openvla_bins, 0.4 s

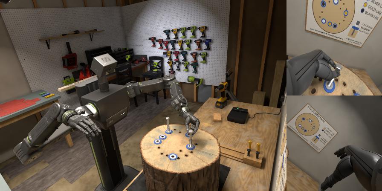R -192 157 671, 60 79 -9, 52 -48 -71, 81, tips 13 -10 103, 18 89 104, 3 90 105, -11 90 102, -24 88 86. L 236 185 856, -30 81 -51, -91 -8 40, 1, tips 13 -30 104, 14 -49 105, 5 -38 53, -9 -36 47, -18 -35 42. Base. Camera 1566, -12 -92 -38

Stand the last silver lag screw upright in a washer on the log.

128 128 128 128 128 128 255 128 128 128 128 128 128 128 128 128 128 128 128 128 128 128 128 128 128 128 128 128 14 127 137 130 127 120 130 128 128 128 128 128 128 128 128 128 128 128 128
